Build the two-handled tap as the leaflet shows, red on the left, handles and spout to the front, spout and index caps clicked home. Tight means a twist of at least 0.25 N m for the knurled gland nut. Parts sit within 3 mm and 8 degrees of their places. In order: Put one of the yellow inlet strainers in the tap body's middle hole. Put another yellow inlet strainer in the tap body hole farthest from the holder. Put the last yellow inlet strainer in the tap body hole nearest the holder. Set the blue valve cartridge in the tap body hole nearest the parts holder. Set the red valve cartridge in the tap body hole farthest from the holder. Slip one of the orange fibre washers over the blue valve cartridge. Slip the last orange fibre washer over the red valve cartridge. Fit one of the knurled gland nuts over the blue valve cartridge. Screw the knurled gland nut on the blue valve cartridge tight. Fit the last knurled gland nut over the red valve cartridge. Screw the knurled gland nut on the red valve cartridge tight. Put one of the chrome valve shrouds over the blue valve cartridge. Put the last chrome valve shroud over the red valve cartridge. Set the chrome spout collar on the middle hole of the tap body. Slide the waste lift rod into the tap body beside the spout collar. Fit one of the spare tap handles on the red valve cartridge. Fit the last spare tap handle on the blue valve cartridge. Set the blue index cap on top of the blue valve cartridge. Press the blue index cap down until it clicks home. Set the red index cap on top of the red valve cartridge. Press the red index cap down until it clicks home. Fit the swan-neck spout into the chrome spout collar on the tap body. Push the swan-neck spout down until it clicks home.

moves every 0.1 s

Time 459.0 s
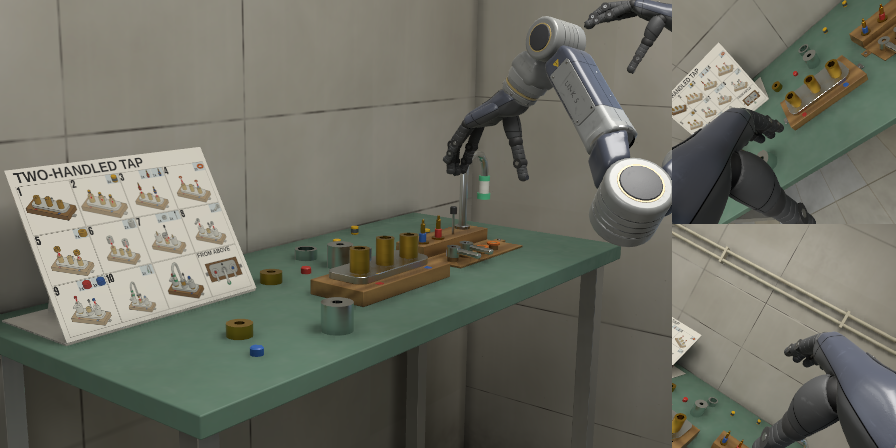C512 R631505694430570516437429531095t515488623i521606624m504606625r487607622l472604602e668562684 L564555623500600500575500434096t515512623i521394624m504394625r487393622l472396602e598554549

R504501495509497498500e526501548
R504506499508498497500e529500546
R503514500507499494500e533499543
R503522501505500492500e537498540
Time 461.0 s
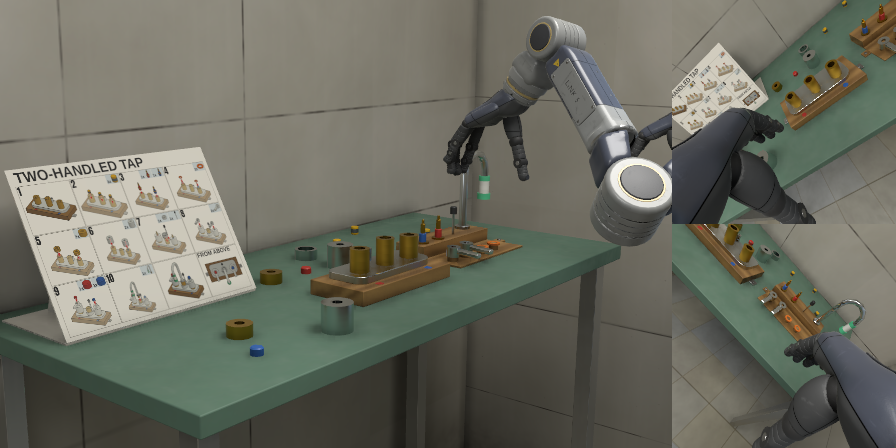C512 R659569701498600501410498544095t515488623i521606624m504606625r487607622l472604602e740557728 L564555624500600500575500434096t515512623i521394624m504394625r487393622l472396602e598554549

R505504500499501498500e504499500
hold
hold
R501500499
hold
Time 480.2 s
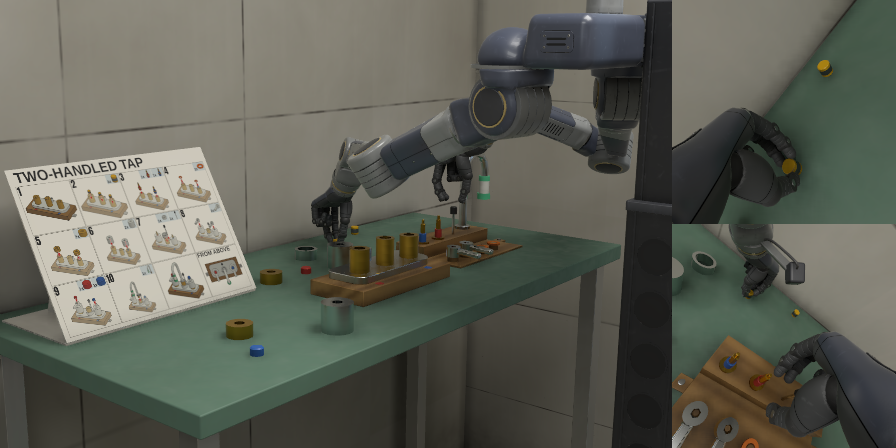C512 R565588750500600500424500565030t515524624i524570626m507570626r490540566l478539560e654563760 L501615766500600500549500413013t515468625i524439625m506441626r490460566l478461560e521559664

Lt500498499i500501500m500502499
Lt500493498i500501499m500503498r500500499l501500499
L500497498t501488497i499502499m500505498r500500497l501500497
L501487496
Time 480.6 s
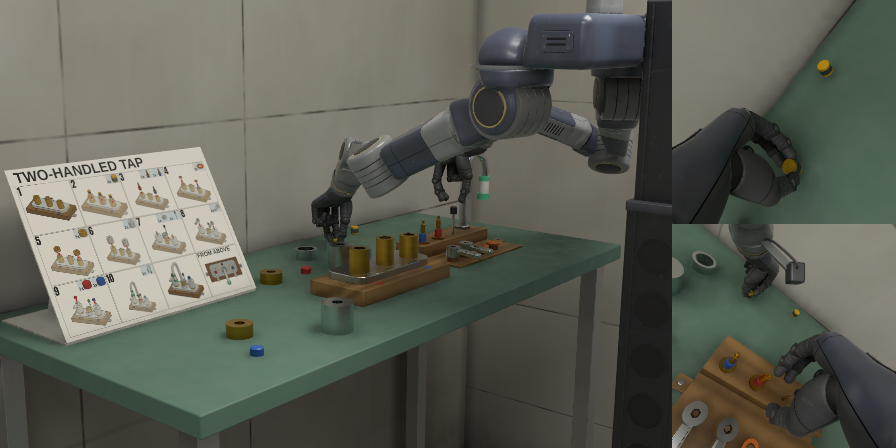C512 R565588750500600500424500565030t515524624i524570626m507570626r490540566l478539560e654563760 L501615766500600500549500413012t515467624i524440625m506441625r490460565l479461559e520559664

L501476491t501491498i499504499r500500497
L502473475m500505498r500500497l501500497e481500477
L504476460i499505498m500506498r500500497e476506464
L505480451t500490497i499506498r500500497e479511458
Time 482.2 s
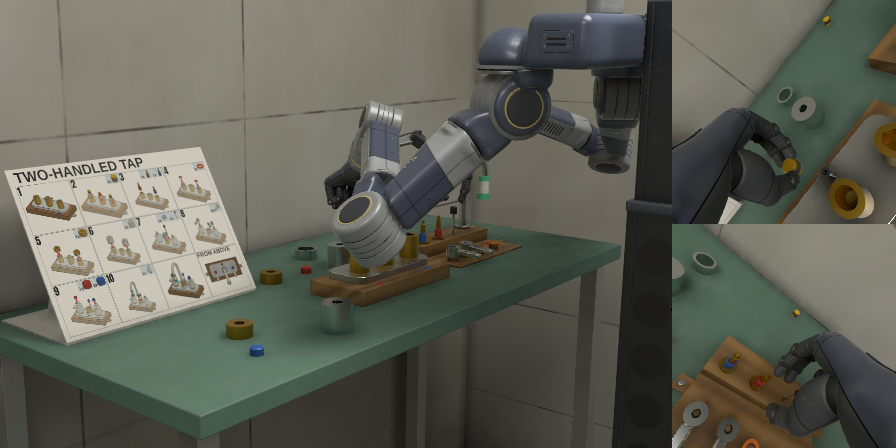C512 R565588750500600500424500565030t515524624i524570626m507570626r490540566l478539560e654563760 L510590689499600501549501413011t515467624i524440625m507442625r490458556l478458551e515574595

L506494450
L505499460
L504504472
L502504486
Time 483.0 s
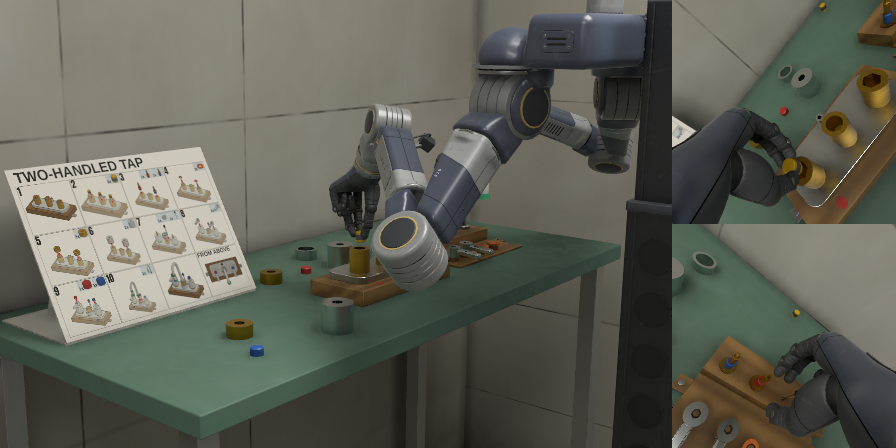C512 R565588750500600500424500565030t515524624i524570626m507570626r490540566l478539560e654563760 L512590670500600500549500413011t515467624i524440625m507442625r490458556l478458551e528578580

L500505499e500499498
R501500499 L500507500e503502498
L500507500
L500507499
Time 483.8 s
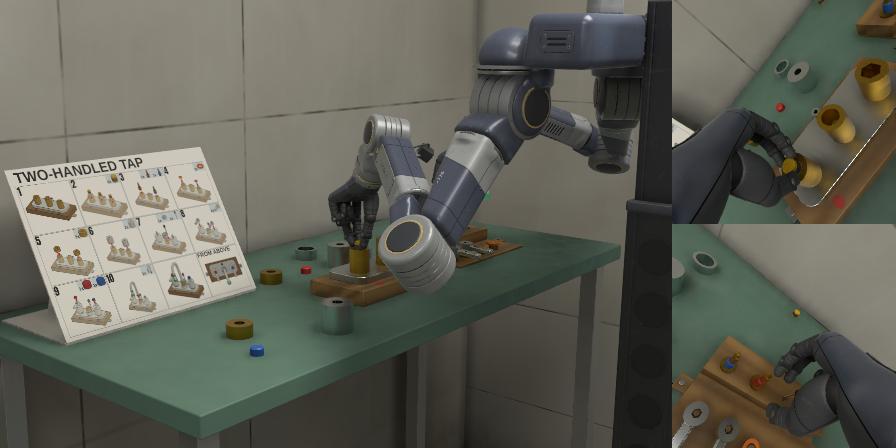C512 R565588749500600500424500565030t515524624i524570626m507570626r490540566l478539560e654563760 L511595670500600499549500413013t515468624i524439625m507441625r490458556l478458551e530579579

Lt500503500i500497500m500496500
Lt500503500i500497500
Lt500502500m500497500
Lm500497500r500501502l500501501
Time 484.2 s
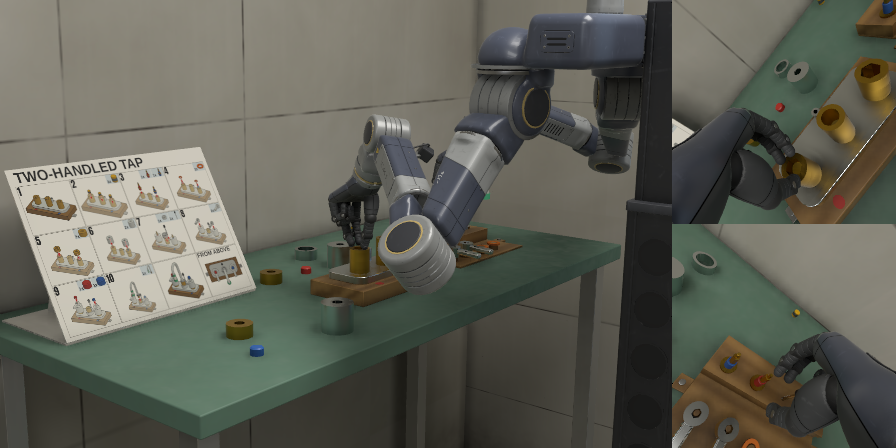C512 R565588749500600500424500565030t515524624i524570626m507570626r490540566l478539560e654563760 L511595670500600499549500413019t515471624i524436625m507437625r490459556l478458551e530579579

Lr500501506l500502505
Lr500501505l500501504
Ll501501506
Lr500500502
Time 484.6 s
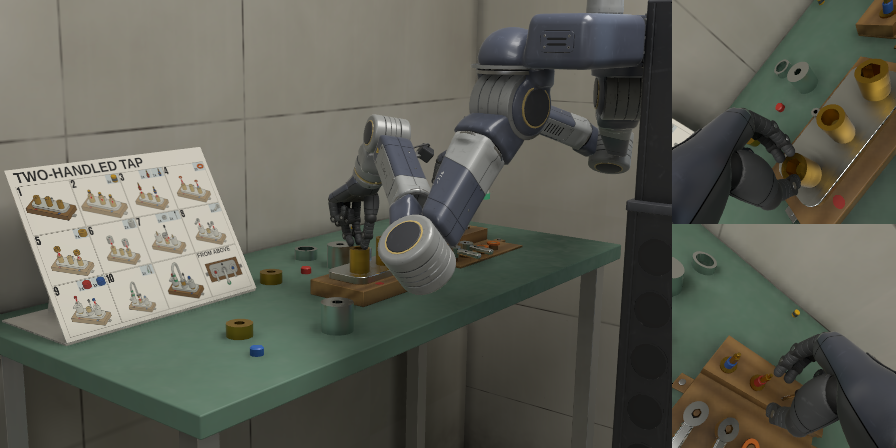C512 R565588749500600500424500565030t515524624i524570626m507570626r490540566l478539560e654563760 L511595670500600499549500413021t515471624i524436625m507435625r490460561l478460555e530579579

Lr500500502l501501504
R499500501 L500497499r500500502l500500502
R492503508500503500500 L499487497500499501500r500500502
R484507517500505500500 L497479494500496500500t500505500i500495500m500495500r500500502
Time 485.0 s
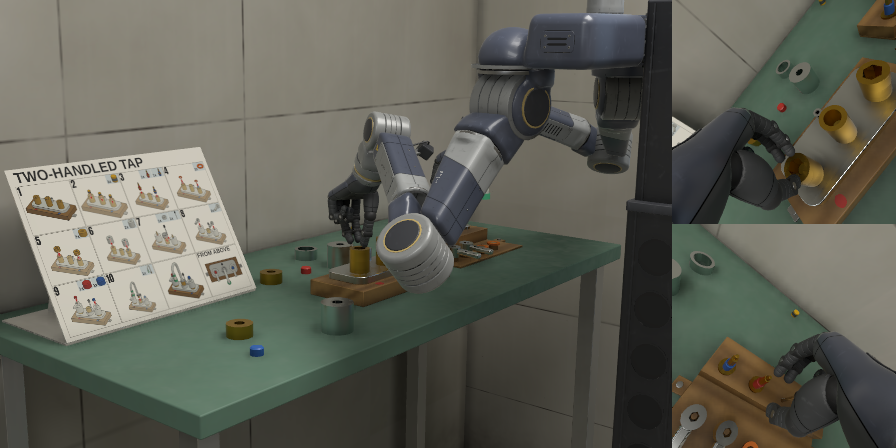C512 R563588751500600500425500567030t515524624i524570626m507570626r490540566l478539560e652563760 L511592670499600499549500413021t515471624i524436625m507435625r490460564l479461559e529578579

R475510526500507501500e481498504 L486490482500488500500t500513500i500486500m500487500r500500502
R469512532500509501500e476496505 L475508469500480500500t500518500i500482500m500482500
R468513533501509500500e472497504 L471518462500476500500
R467513533501509500500e470497503 L470521461500475500500i500493500
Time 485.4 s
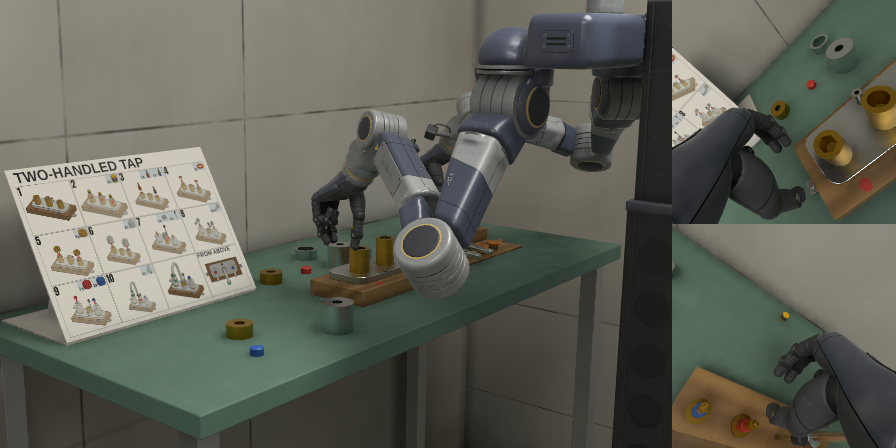C512 R550594764501600500434501575030t515524624i524570626m507570626r490540566l478539560e642562762 L501593658500600499570500429053t515487624i524419625m507418625r490460566l478461559e538580574

R467513534500510501500e469496502 L470522462500475500500
R467513535500510501500e467496500 L470522463500476500500
R467513535501510501500e465494499 L470522463500476500500
R467513535501510501500e463493497 L472522464500477501500
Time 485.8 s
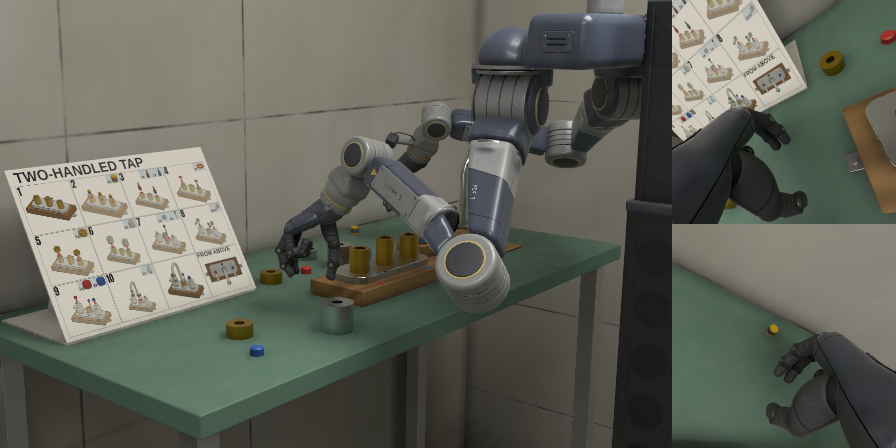C512 R535600780501600499446501584030t515524624i524570626m507570626r490540566l478539560e628560762 L488604642501600500592499460058t515490624i524417625m507416625r490460566l478461559e551585572

R467513535501509501500e461492495 L477517470500481501500e510501497
R467513534501509501500e458490492 L484512479500486500500e496487486
R468513532501509501500e456488488 L492506488500492500500e492486487
R470512531501509500500
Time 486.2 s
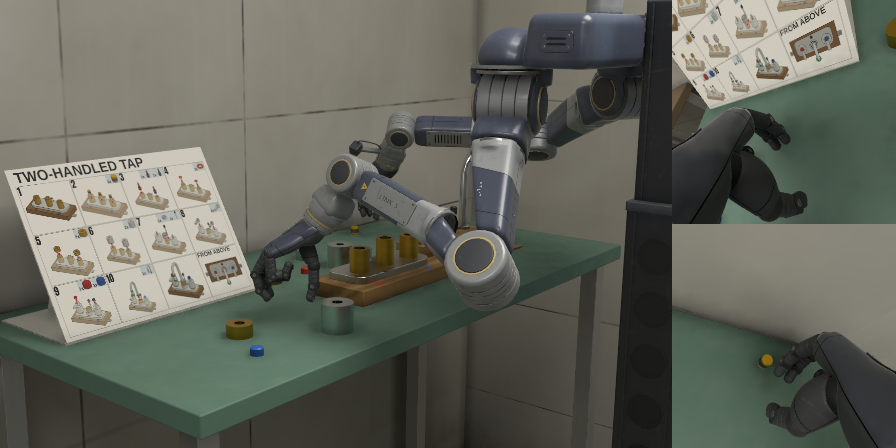C512 R520606795500600499458501591030t515524624i524570626m507570626r490540566l478539560e610555758 L480610632500600500598500482058t515490624i524417625m507416625r490460566l478461559e553582568

R475509526501508501500
R481507520501506501500
R490504512
L501499500
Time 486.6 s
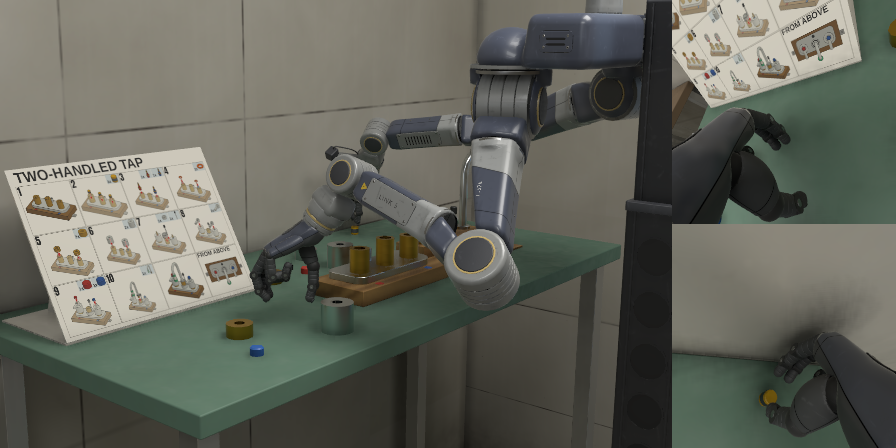C512 R511610804501600500466501594030t515524624i524570626m507570626r490540566l478539560e594551751 L480610632500600500598500482058t515490624i524417625m507416625r490460566l478461559e553582568

hold
hold
hold
hold
hold
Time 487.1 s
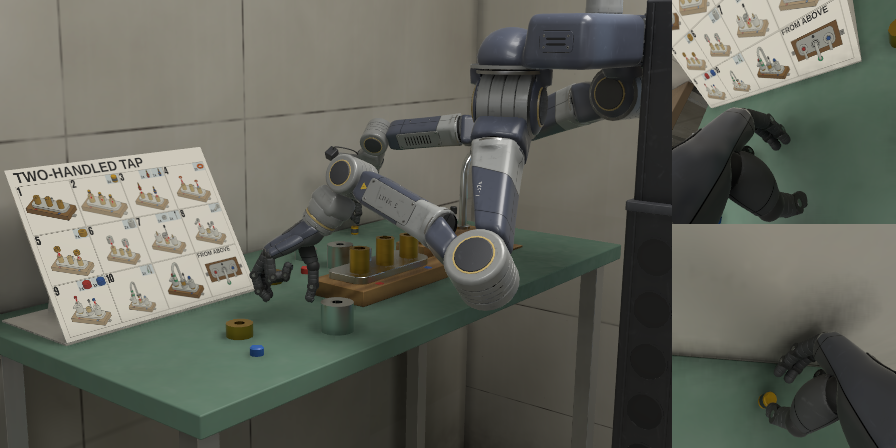C512 R511610804500600500466500594030t515524624i524570626m507570626r490540566l478539560e594551751 L480609632500600500598500482058t515490624i524417625m507416625r490460566l478461559e553582568

R502499499 L502500500
hold
hold
hold
R503504498
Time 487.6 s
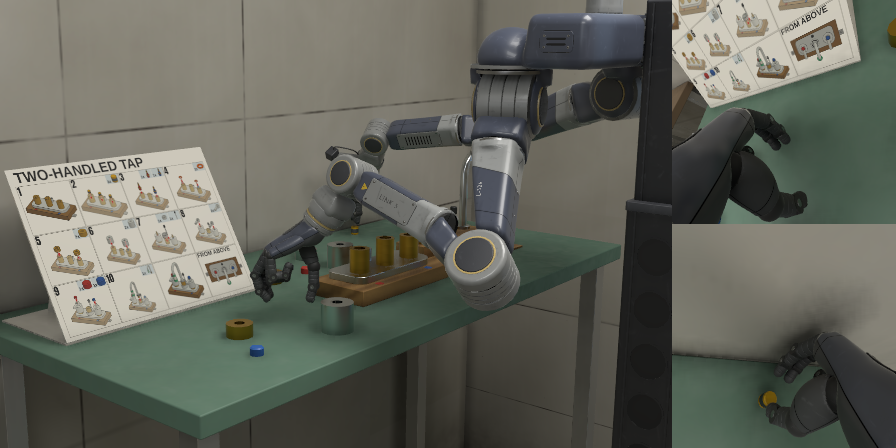C512 R511610804500600500466500594030t515524624i524570626m507570626r490540566l478539560e594551751 L480610632500600500598500482058t515490624i524417625m507416625r490460566l478461559e553582568

R505509495500501500500t500505500i500494500m500495500 L501499500
R505511496t500506500m500494500
R503511499i500493500m500494500
Rt500505500i500493500m500494500
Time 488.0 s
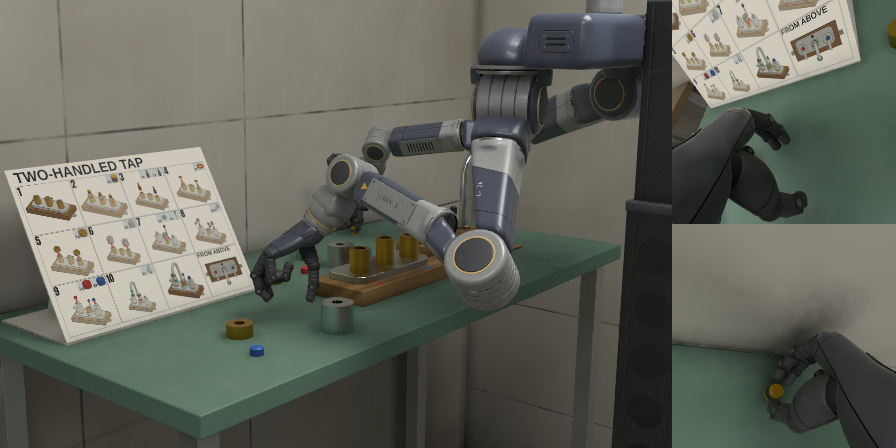C512 R512615803500600500467500595020t515529624i524564626m507565626r490540566l478539560e595553751 L480610632500600500598500482058t515490624i524417625m507416625r490460566l478461559e553582568

R501501500t500504500i500493500m500494500
Rt500504500i500493500m500494500
R501499499t500500499i500498499m500494499
Rm500494500
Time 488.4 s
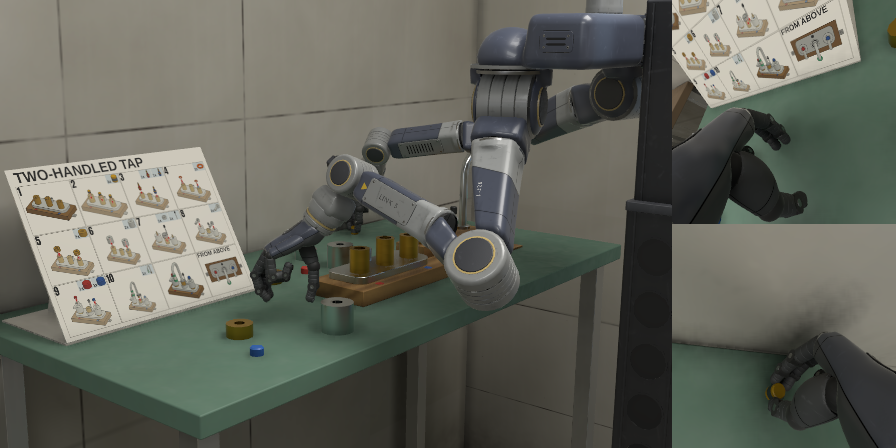C512 R512615803500600500467500595013t515530625i525558626m507559626r490540566l478539560e595553750 L480610632500600500598500482058t515490624i524417625m507416625r490460566l478461559e553582568

Rt501506499i499495499m499498499
Rt501512497i499493498m499498498r500500498l501500498
Rt501514497r500500497
R502497499t501512497m500497498l501501497
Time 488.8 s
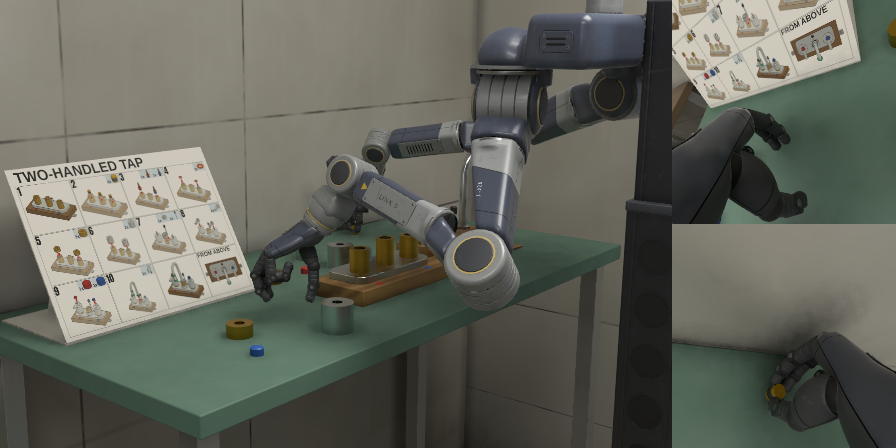C512 R512615803500600500467500594011t514531624i525557626m506558625r490540565l479539558e595553750 L480610632500600500598500482058t515490624i524417625m507416625r490460566l478461559e553582568

R502487497500499500500i498493498m500496498r500500497
R503477492500497500500m500495498r500500497l501500498
R507478478500492500500t502511497l500500498e522501515
R511484463500487500500r500500497l500500498e531507516
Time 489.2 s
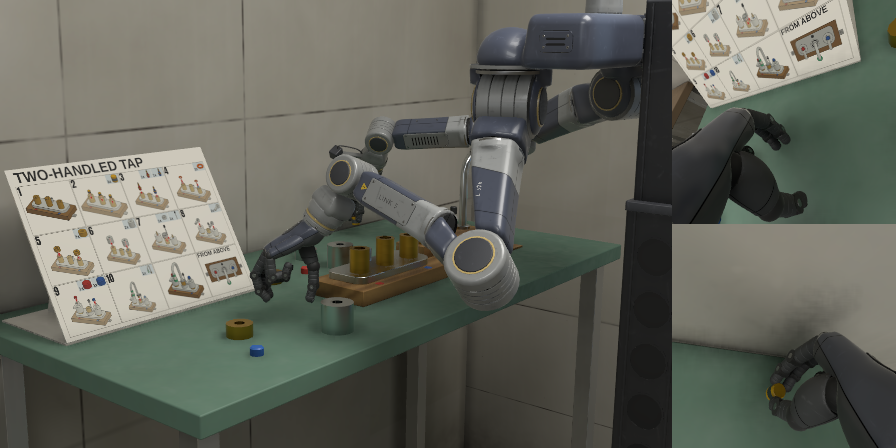C512 R513608798500600501461500592010t514532624i524558626m506558625r490540561l479540556e601553755 L480610632500600500598500482058t515490624i524417625m507416625r490460566l478461559e553582568

R513488454499485500500t502513496i498491497m500495498l500500498e531511512
R513489451499484500500t502514496m500494498r500501497l500501498e526511508
R512490451499483500500r500501497l500501498e522509506
R512490451499483500500l500501498
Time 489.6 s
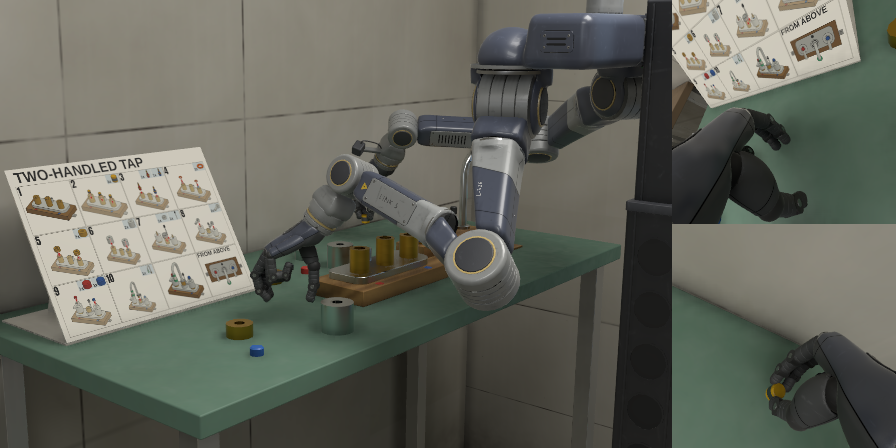C512 R518603777500600500440499580010t514532624i525558626m507558625r490541558l478541553e614558759 L480610632500600500598500482058t515490624i524417625m507416625r490460566l478461559e553582568

R512490451500483499500r500501498l500501498
R512491450500483499500
R512491450499483500500e510502502
R513490451499483500500r500502499
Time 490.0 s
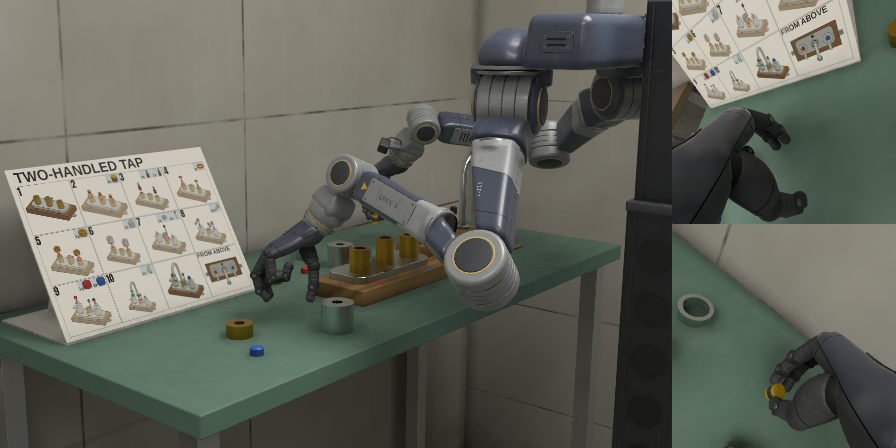C512 R524599756500600501422499562010t514532624i525557626m507557626r490542556l478542551e620560760 L480610632500600500598500482058t515490624i524417625m507416625r490460566l478461559e553582568

R513490451499483499500
R512490451499483500500
R512490451500483500500e498499500
R512490452500484500500e495496501
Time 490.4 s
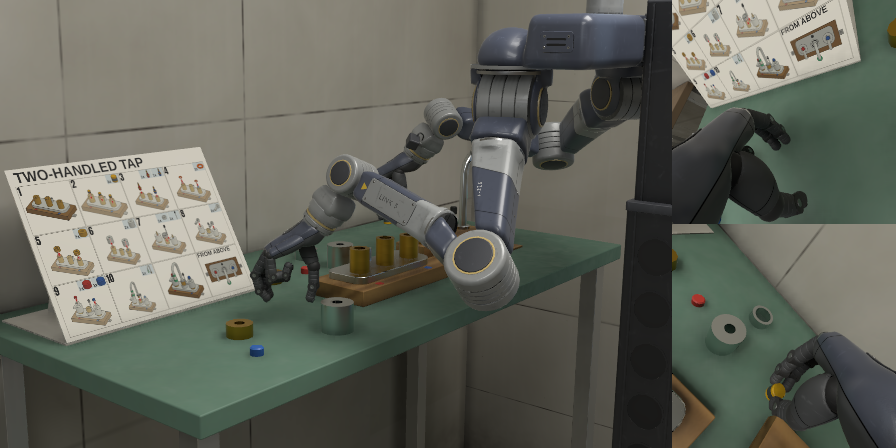C512 R529594734500600501408500540010t514532624i525557626m507557626r490543556l478542551e621561760 L480610632500600500598500482058t515490624i524417625m507416625r490460566l478461559e553582568

R512490451499484500500e492497499
R512490451499483499500e490498498
R512490452500483500500e487497497
R512491454500484500500e485497496
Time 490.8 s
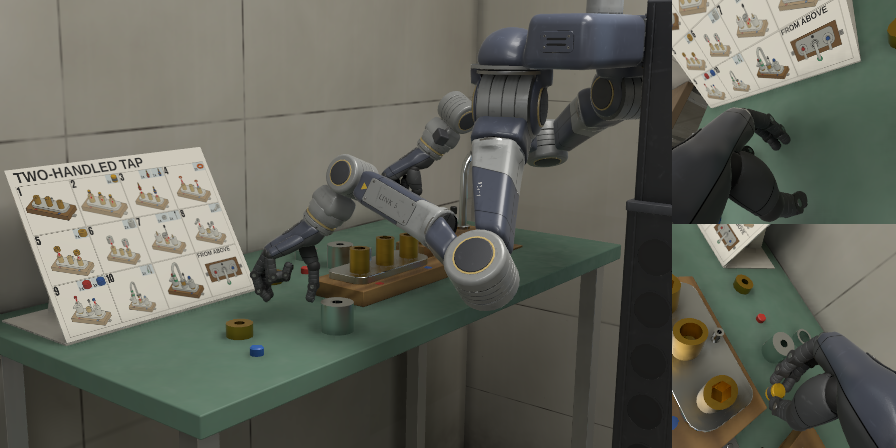C512 R534590712500600501401500516010t514532624i525557626m507557626r490543556l478542551e617560759 L480610632500600500598500482058t515490624i524417625m507416625r490460566l478461559e553582568

R510497463499487500500e488499495
R507502475500491500500
R504503487
R502501496499499500500
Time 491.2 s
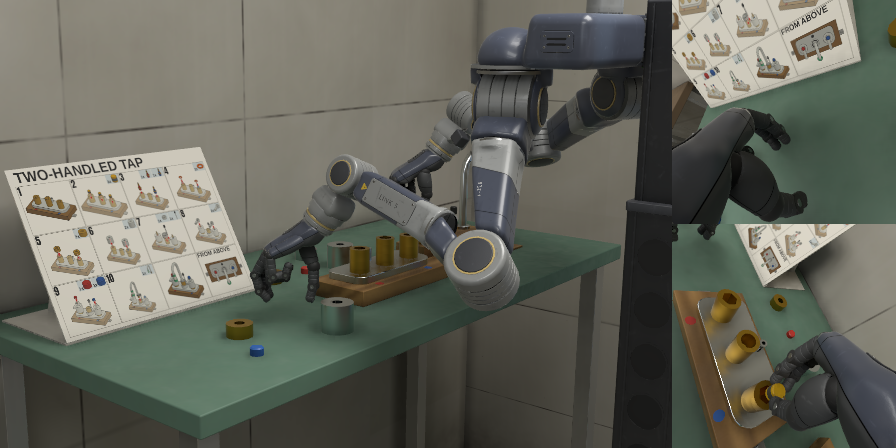C512 R537590700500600501400500501010t514532624i525557626m507557626r490543556l478542551e613560758 L480610632500600500598500482058t515490624i524417625m507416625r490460566l478461559e553582568

hold
hold
R501500500
hold
R501500500
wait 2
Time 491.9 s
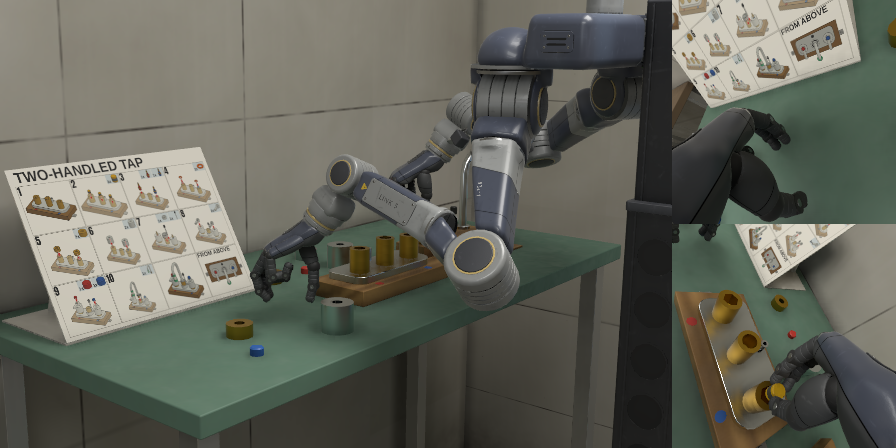C512 R537590700500600500400500501010t514532624i525557626m507557626r490543556l478542551e613560758 L480610632500600500598500482058t515490624i524417625m507416625r490460566l478461559e553582568

R501503501
R501505501499500501500
R501506501
R501506501
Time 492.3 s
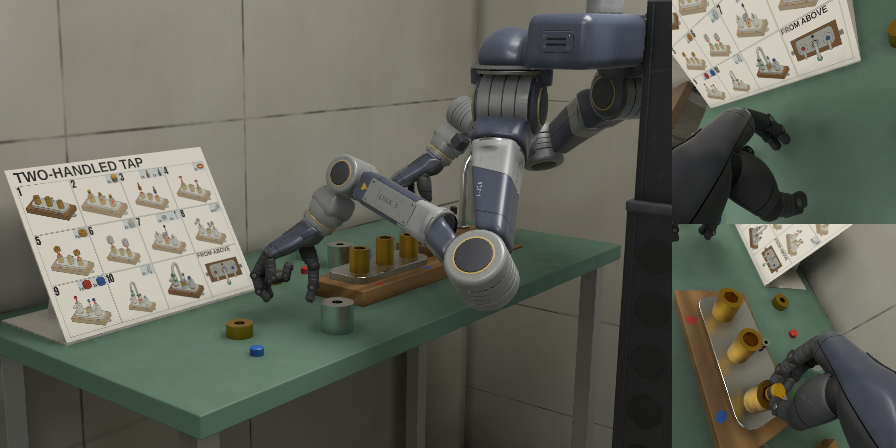C512 R537592700499600499400499501010t514532624i525557626m507557626r490543556l478542551e615562758 L480610632500600500598500482058t515490624i524417625m507416625r490460566l478461559e553582568

R501507501
R501506500t502511497i498493498m500496498
R501503500t501504499i499498499m500499499
Rt500499500i500501500m500501500
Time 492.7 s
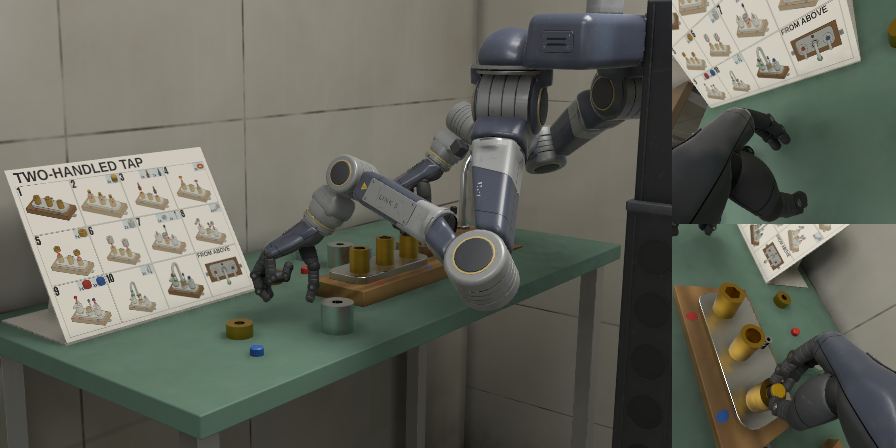C512 R537595701499600499400499501011t514532624i524558626m507558625r490543556l478542551e616563757 L480610632500600500598500482058t515490624i524417625m507416625r490460566l478461559e553582568

Rt500498500i500502500m500502500
Rt500497500i500503500m500503500
Rt500496500i500505500m500505500
Ri500509499m500506500r500498504l500498504
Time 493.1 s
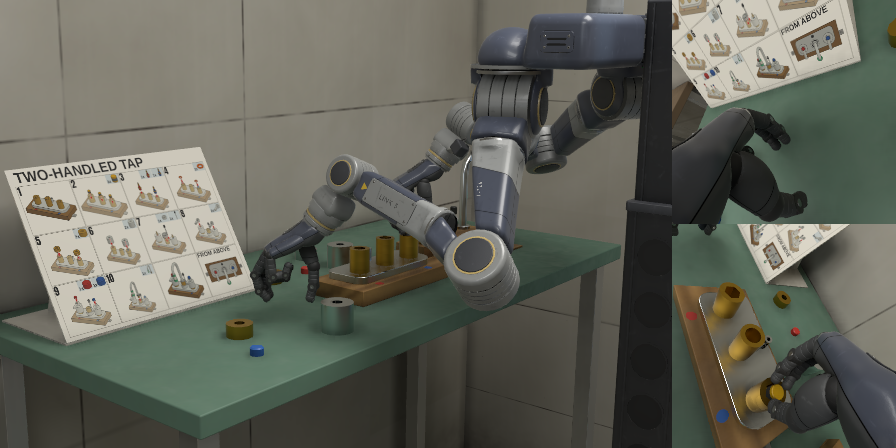C512 R537595701499600499400499501017t514528625i524560626m507561625r490543556l478542551e616563757 L480610632500600500598500482058t515490624i524417625m507416625r490460566l478461559e553582568

R501500499t501499500i499508499l500499503
Rt501502500i499505499m500502500r500498507l501498506
Ri500499500l501500503
Rr500500503l500500503
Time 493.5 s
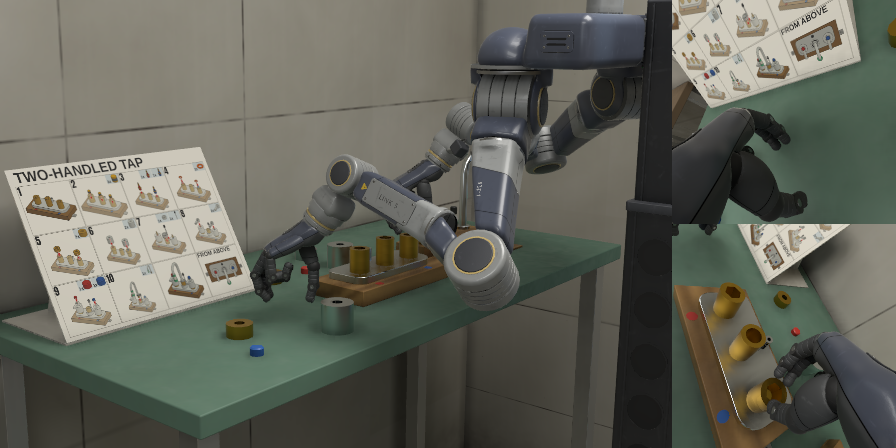C512 R537595700499600499400499501023t515528625i524567625m507565626r490541562l479540556e616563757 L480610632500600500598500482058t515490624i524417625m507416625r490460566l478461559e553582568

Rr500500502l500500502
Ri500499500r500500502
hold
Rr500500502l500500501
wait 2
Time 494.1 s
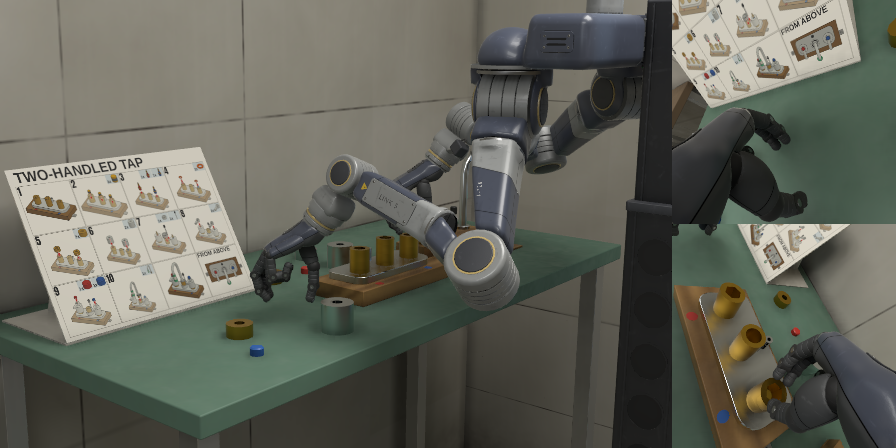C512 R537595700499600499400499501021t515529625i524565625m507565626r490541566l478540559e616563757 L480610632500600500598500482058t515490624i524417625m507416625r490460566l478461559e553582568

R502488501l501499501
R502478504t500497500i500503500m500503500
R506484518500503500500e509491508
R510495533500506500500t500497500e525496510
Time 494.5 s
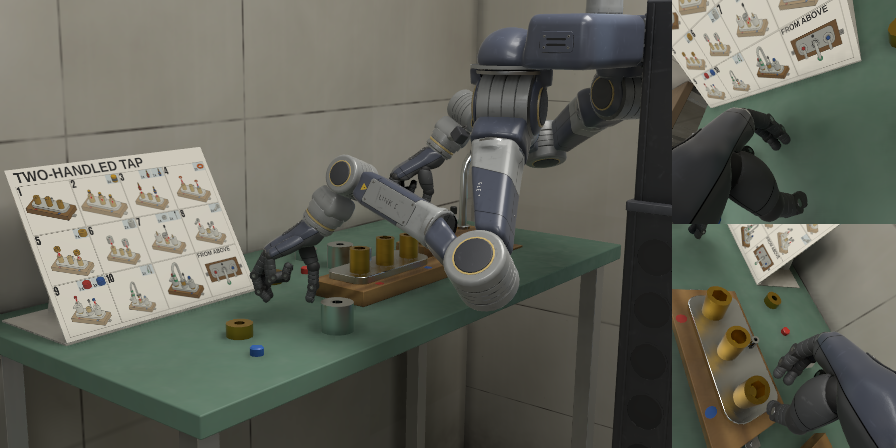C512 R538589706499600499400499505026t515526625i524568625m507568626r490541566l479539560e616560759 L480610632500600500598500482058t515490624i524417625m507416625r490460566l478461559e553582568

R513503542500507500500e535502509
R514508544500508500500e537505505
R514511544500508500500e537506502
R513511544501507499500
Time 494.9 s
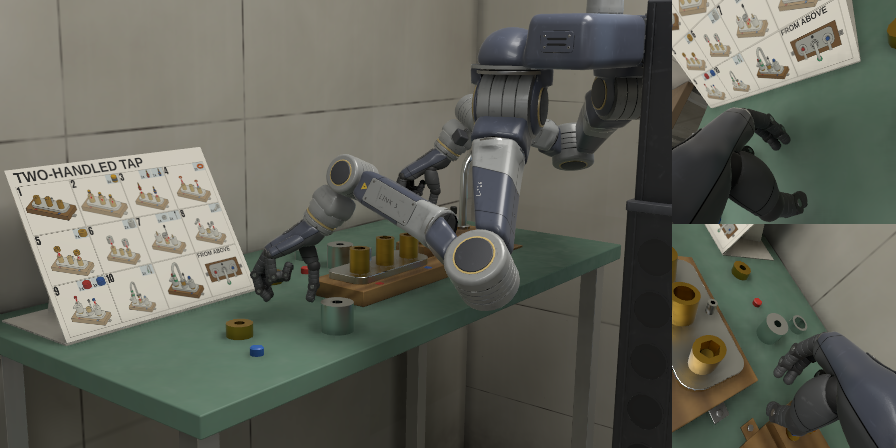C512 R543593726499600499401500516027t515525625i524568625m507568626r490541566l479539560e633562762 L480610632500600500598500482058t515490624i524417625m507416625r490460566l478461559e553582568

R513510544501507499500
R512510541501507500500
R510508533501506500500
R507505524500505500500e514499499
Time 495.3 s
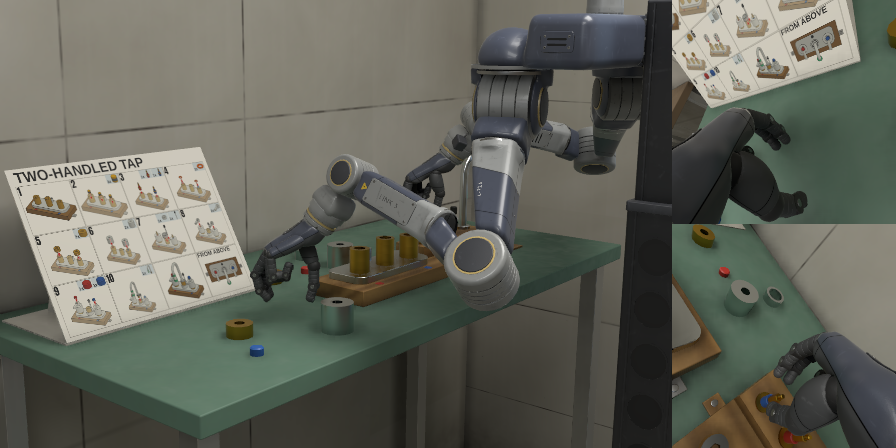C512 R548597742500600500403500526027t515525625i524568625m507568626r490541566l479539560e645564761 L480609632500600500598500482058t515490624i524417625m507416625r490460566l478461559e553582568

R504503512
R502500503
hold
hold
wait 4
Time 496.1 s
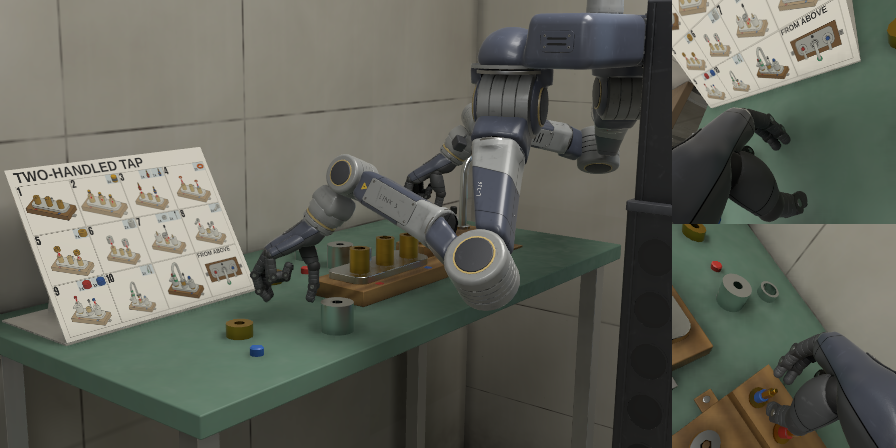C512 R548597744500600500404500527027t515525625i524568625m507568626r490541566l479539560e647563761 L480610632500600500598500482058t515490624i524417625m507416625r490460566l478461559e553582568

hold
R500505499501500500500
R500512498
R500515498
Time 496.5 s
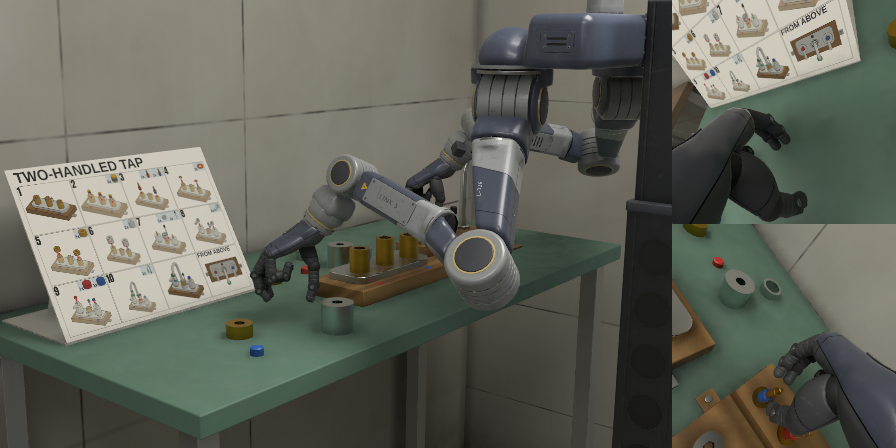C512 R548601744500600500404500527027t515525625i524568625m507568626r490541566l479539560e647565760 L480610632500600500598500482058t515490624i524417625m507416625r490460566l478461559e553582568

R501515500t500506500i500496500m500495500
R501515500i500495500m500494500
R501513500t500506500
R501507499t500505500i500495500m500494500
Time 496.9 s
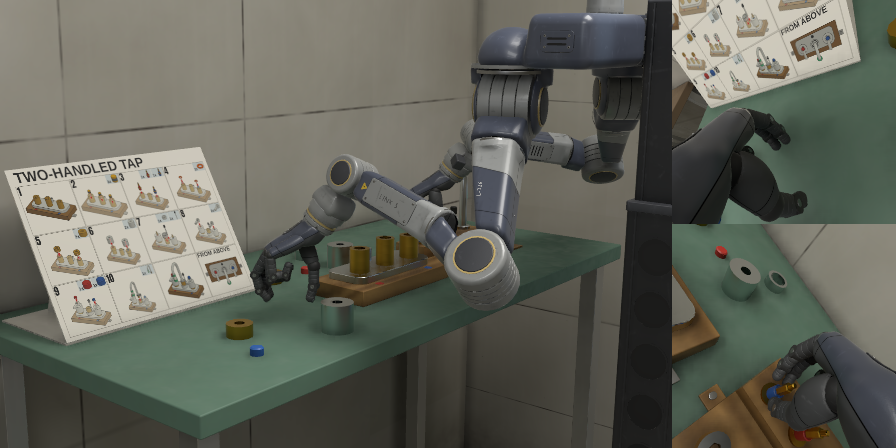C512 R548607744500600500404500527016t515531625i524564625m507563626r490541566l479539560e648568758 L480610632500600500598500482058t515490624i524417625m507416625r490460566l478461559e553582568

R501502499t500505500i500495500m500494500
Rt500505500i500495500m500494500
Rt500500499i500495500m500499500
Rt500500499i500495500
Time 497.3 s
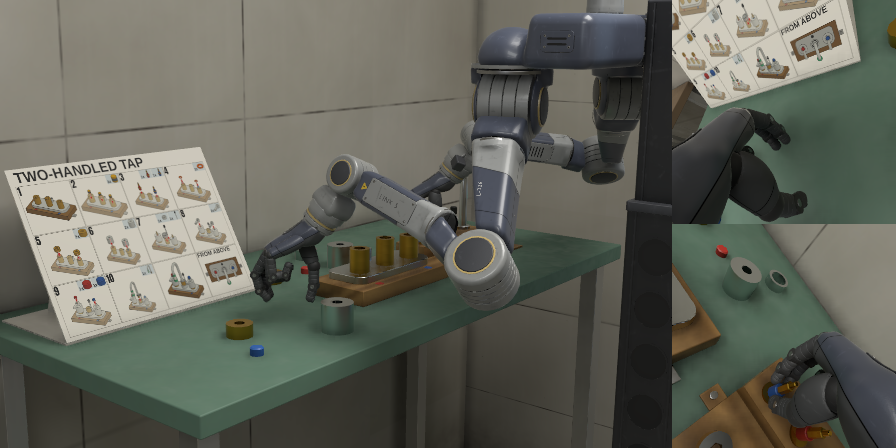C512 R548607744500600500404500527010t515533625i524558626m507559626r490541566l479539560e648569757 L480610632500600500598500482058t515490624i524417625m507416625r490460566l478461559e553582568

Rt500503499i499498500m499497499
Rt501512497i499497498m499493497r500500499l500500499
Rt502520494i498495497m499491496r500500497l500500497
R501497500i499493497l501500497
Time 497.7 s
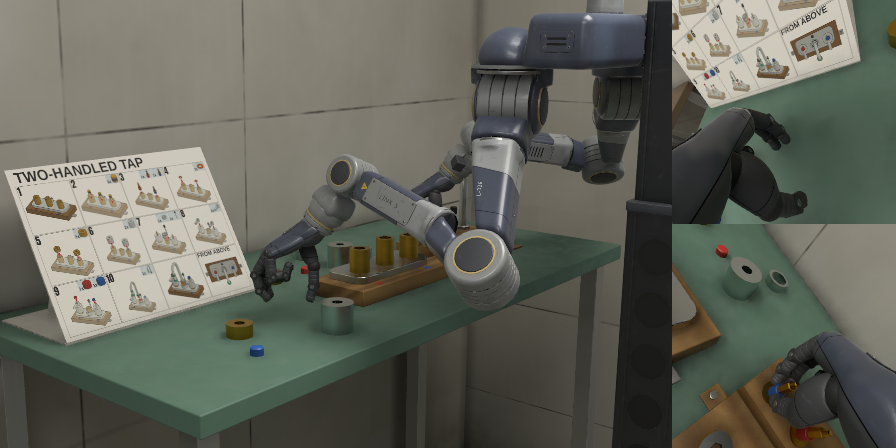C512 R548607744500600500404500527007t515535624i524558625m506558626r491541564l479539558e648569757 L480610632500600500598500482058t515490624i524417625m507416625r490460566l478461559e553582568

R501486500m500491496r500500497e497491506
R500475498i498492497r499500497l501501497e493486510
R498470487
R495470474t501517494r500500497
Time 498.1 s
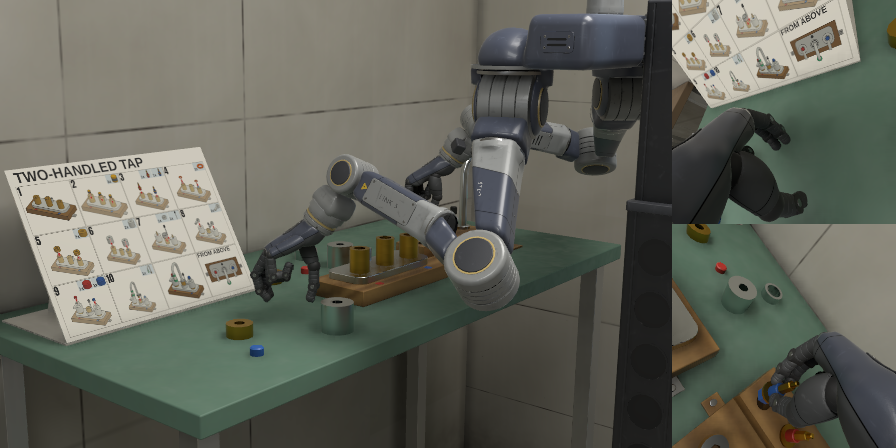C512 R547596740500600500404500527007t516535624i524558625m507558626r490541561l479540555e645564761 L480609632500600500598500482058t515490624i524417625m507416625r490460566l478461559e553583568

R491477462t501520493i498491497m499490495r500501497l500500498
R489484455t501522491i498490496m499488494l500500498e460493502
R488486452t501523491i498489496r500501497l500500498e455493499
R488486451499499500500l500501498e452494495
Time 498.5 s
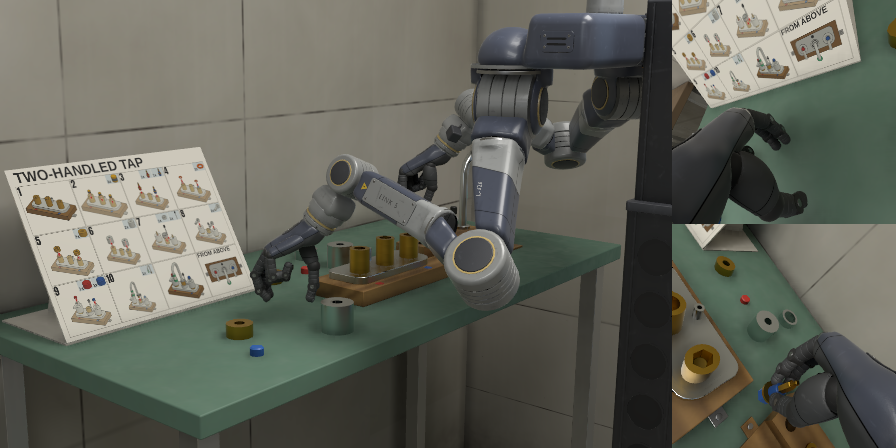C512 R542589720500600500404500527006t516536624i524558625m507558626r490541558l479540553e628561761 L480610632500600500598500482058t515490624i524417625m507416625r490460566l478461559e553582568

R489487451r500501498e451493491
R490488454e452492487
R492495463
R495502475r499501499l500501499
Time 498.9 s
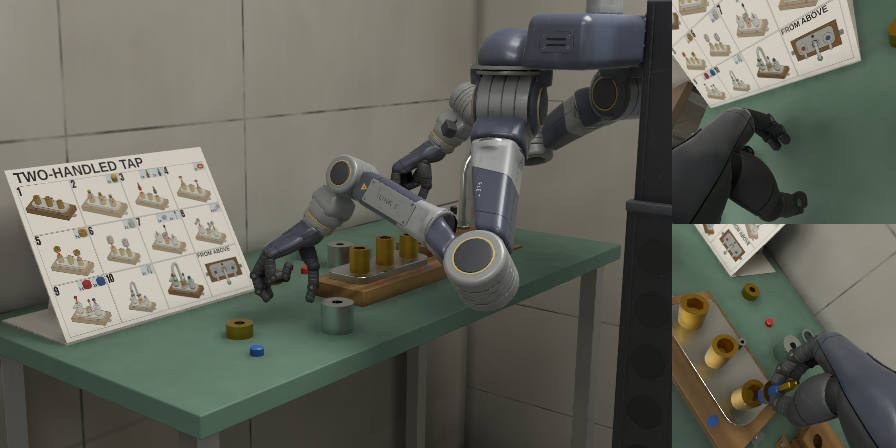C512 R537586702500600500403500526006t516536624i524557625m507558626r490542556l479541551e609559756 L480610632500600500598500482058t515490624i524417625m507416625r490460566l478461559e553582568

R498503488
hold
hold
R502499500
